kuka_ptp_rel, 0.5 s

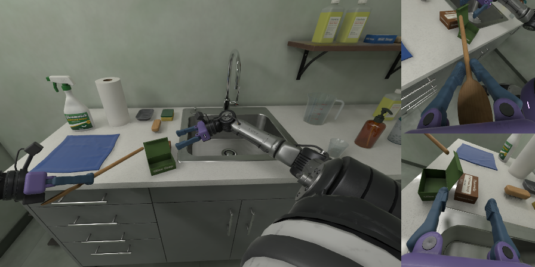R joints 12 58 -4 83 -61 57 -69, 554 -430 970, 62 70 -35, 75 -66 0, 78. L joints 54 1 -37 64 -93 78 -22, 557 -93 1004, -14 -87 -47, -81 -16 56, 9. Torso joints 259. Camera 101 -66 1369, 57 -62 -54, -73 -68 0

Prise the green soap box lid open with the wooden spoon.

L: PTP_REL {A1 0.07, A2 -0.10, A3 0.05, A4 -0.89, A5 0.48, A6 0.36, A7 -1.09}
L: GRIP(0.0)
